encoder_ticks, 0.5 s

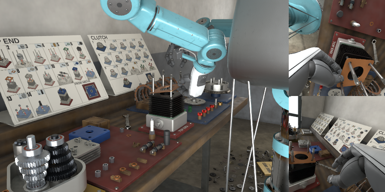R joints 48 8 -28 52 78 -75 -41, 516 -29 210, -32 39 -86, 52 84 19, 21, tips 15 29 125, 21 65 125, 4 65 125. L joints 67 28 -126 123 -1 -76 -60, 363 89 156, 96 -20 -21, 23 10 97, 0, tips 15 -41 124, 21 -55 126, 4 -54 125. Torso joints 468. Base. Camera -312 704 340, 80 -55 -23, -57 -82 -1
2592,2135,1725,2635,2932,1199,1579,21,15,29,125,21,65,125,4,65,125,2807,2363,613,3442,2033,1188,1366,0,15,-41,124,21,-55,126,4,-54,125,468,0,0,2048

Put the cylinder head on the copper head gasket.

2592,2135,1725,2636,2932,1199,1580,21,16,29,124,21,65,125,4,65,125,2769,2348,602,3488,2000,1109,1375,12,15,-33,124,21,-60,125,4,-60,125,468,0,0,2048
